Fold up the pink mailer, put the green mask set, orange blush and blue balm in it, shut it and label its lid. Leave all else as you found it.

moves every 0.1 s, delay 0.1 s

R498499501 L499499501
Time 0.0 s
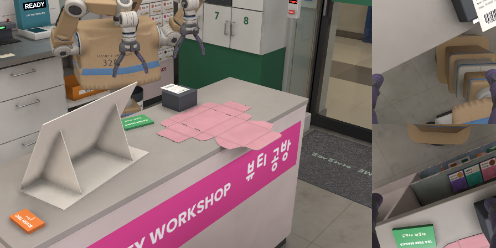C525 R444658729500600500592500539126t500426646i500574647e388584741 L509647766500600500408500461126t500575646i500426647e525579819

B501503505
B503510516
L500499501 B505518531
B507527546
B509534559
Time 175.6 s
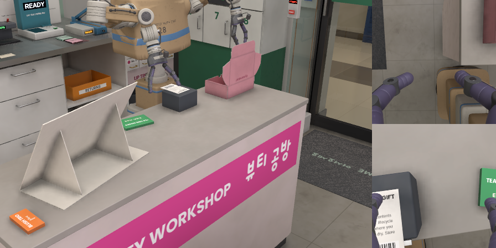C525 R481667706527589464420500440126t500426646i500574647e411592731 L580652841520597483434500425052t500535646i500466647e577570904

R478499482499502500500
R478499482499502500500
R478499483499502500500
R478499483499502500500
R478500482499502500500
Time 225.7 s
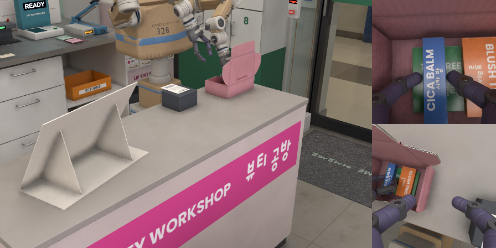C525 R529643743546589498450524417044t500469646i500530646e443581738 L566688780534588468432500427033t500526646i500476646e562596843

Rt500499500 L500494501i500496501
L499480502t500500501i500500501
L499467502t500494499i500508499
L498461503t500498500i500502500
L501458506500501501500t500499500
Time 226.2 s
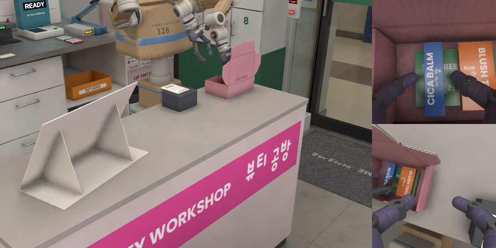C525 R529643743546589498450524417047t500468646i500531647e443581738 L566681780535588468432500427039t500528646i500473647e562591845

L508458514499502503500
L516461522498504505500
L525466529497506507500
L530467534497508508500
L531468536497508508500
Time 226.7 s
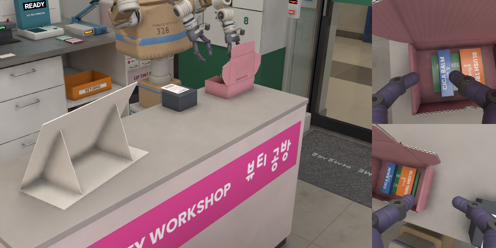C525 R529643743546589498450524417047t500468646i500531647e443581738 L572660789526589463428493431037t500527646i500474647e572577862

L530468536496508509500
L530468535496508509500
L526472530497507507500
L514485517499504504500
hold
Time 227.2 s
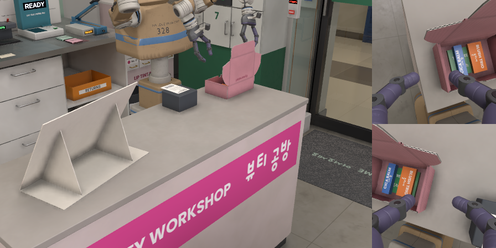C525 R529643744546589498450524417047t500468646i500531647e443581738 L588644807507588454420477444037t500527646i500474647e585576894

L499499499
hold
hold
hold
L500498502
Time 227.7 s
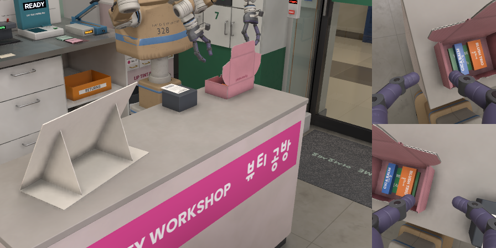C525 R529643744546589498450524417047t500468646i500531647e443581738 L589643808505589454420476445037t500527646i500474647e586576895

R498498501
hold
hold
R510497498501493502500 L502496491502506502500t500503500i500496500
R520496495503486504500 L506495480504513503500t500505500i500495500
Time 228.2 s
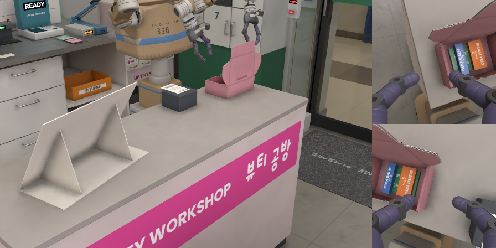C525 R529643744546589499451524416047t500468646i500531647e443581738 L589643808504589454420476445037t500527646i500474647e586576895

R525495494503484505500 L508495475504516503500i500495500
R525495495503484504500 L507495476504516503500
R524495496503485504500 L506494478504515503500
R523496496503485504500e555500540 L505495477504515503500
R525498496503486502500e556511543 L504499477503514503500
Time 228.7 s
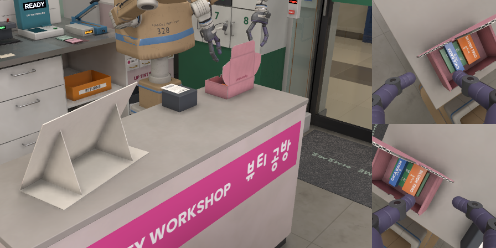C525 R543641741535592517475527407047t500468646i500531647e462579748 L593641795486592464409474468047t500532646i500468647e580575876

R523501498502488501500e548525536 L502504478502512502500
R515510503500492501500e527524518 L498511484501507501500
R507518507e509515502 L494517490
R504522508e502511496 L492521494
R504520507e502511497 L493520496
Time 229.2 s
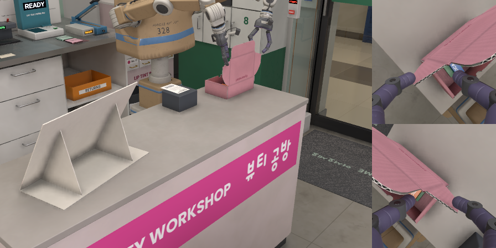C525 R552647742529593524489528405047t500468646i500531647e481586762 L593647785478593470406472481047t500532646i500468647e570582856

R502513504e503510499 L495512498
R499504502
hold
hold
hold
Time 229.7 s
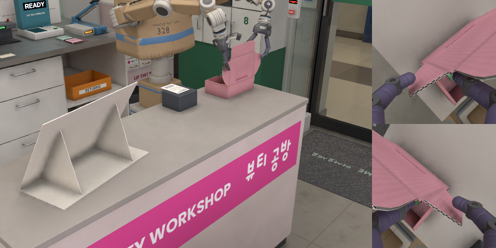C525 R554652743529593524489528405047t500468646i500531647e481588760 L592652784478593469406472481047t500532646i500468647e571585855

hold
R497499501
R496500501
hold
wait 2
R498498502502507502500t500505500i500495500 L498499502501494502500t500495500i500505500
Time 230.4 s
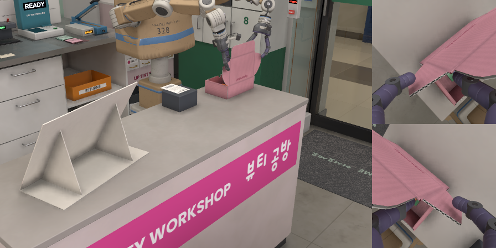C525 R553652743529593524489528405047t500468646i500531647e480588760 L592652784478593469406472481047t500532646i500468647e571585855

R498498502504513504500 L498499502503487504500
R498499502505516504500t500505500i500495500 L498499501504484505500t500495500i500505500
R498499502505516503500t500505500i500495500 L497499501504484505500t500495500i500505500
R496500502504515502500t500505500i500495500 L497499504502484504500t500495500i500505500
R493500502502514501500t500505500i500495500 L497500506500485502500t500495500i500505500
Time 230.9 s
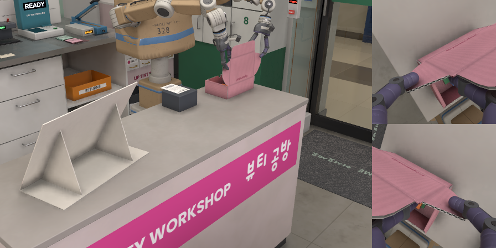C525 R554652743529593524467533412036t500474646i500526647e482589761 L592652784478593469414467460036t500526646i500473647e570586854

R492500503501513500500t500505500i500495500 L497500507500487501500t500495500i500505500
R493500504501513500500t500506500i500495500 L496500507500488502500t500494500i500506500
R493500503501512500500i500494500 L496499505499488502500t500494500i500505500
R494500503502512499500t500507499i500494499 L496499505499488501500t500493499i500506499
R494500504502514499500t500508499i500493499 L496500505499487502500t500493499i500507499
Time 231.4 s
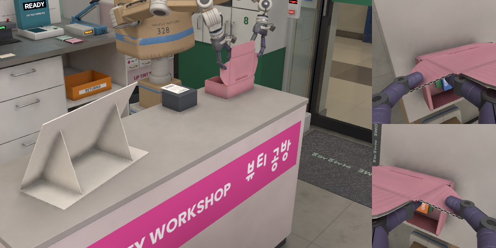C525 R552652743534592519446536424027t500477647i500521647e475587755 L591652785483592464428464440027t500522647i500479647e577586862

R494500504503515499500i500493499 L496500505498485503500t500492499
R495499504503516498500t500507499e489510486 L496499505498484503500i500507499
R495499504503516498500t500507499i500494499 L496499504498484503500t500491499
R495499504503514499500t500508499i500494499 L496499503499486503500t500490498i500507499
R496499504504512500500t500508499i500493500 L495500504499488503500
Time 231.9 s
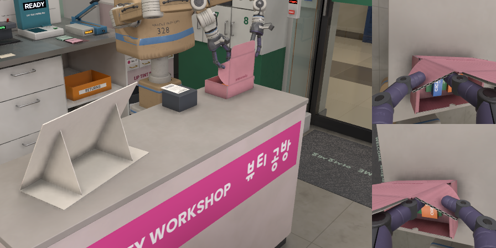C525 R550652744542590513429541443018t500482647i500517647e467590746 L590652787490590457448459425022t500520648i500481647e584588871

R496499505504510500500t500509498i500493499 L495500504499489504500t500489498i500507499
R496500505504510500500t500510498i500492499 L495500503500489504500t500489498i500508499
R496501507505512500500t500511498i500491498 L493500503501488505500t500489498
R497501509506513501500 L491501502501488507500t500487497i500509498
R498501509505507503500t500511497i500490498 L491502501502493505500i500510498
